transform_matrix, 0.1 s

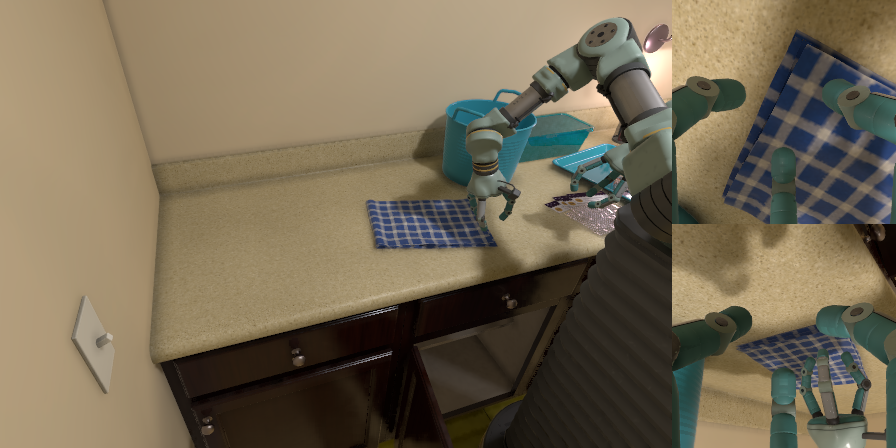R 351 7 151, 27 32 -91, -37 90 21, 47, tips 0 -31 147, 27 16 147, -27 16 147. L 431 217 64, -8 -25 -96, -66 74 -14, 55, tips 0 35 147, 31 -18 146, -30 -18 147. Camera -286 857 674, 77 -23 -59, -28 -96 1
right matrix: -0.887 -0.373 0.273 0.351 -0.280 0.904 0.324 0.007 -0.367 0.211 -0.906 0.151; gripper: 0.047; thumb: 0.000 -0.031 0.147; index: 0.027 0.016 0.147; middle: -0.027 0.016 0.147
left matrix: -0.748 -0.659 -0.082 0.431 -0.625 0.740 -0.250 0.217 0.226 -0.135 -0.965 0.064; gripper: 0.055; thumb: 0.000 0.035 0.147; index: 0.031 -0.018 0.146; middle: -0.030 -0.018 0.147

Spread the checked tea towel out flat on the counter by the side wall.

right matrix: -0.887 -0.373 0.273 0.351 -0.280 0.904 0.323 0.007 -0.367 0.210 -0.906 0.151; thumb: 0.000 -0.031 0.146; index: 0.028 0.015 0.147; middle: -0.028 0.015 0.147
left matrix: -0.702 -0.710 -0.066 0.431 -0.676 0.692 -0.255 0.209 0.226 -0.134 -0.965 0.043; index: 0.030 -0.017 0.147; middle: -0.031 -0.018 0.147
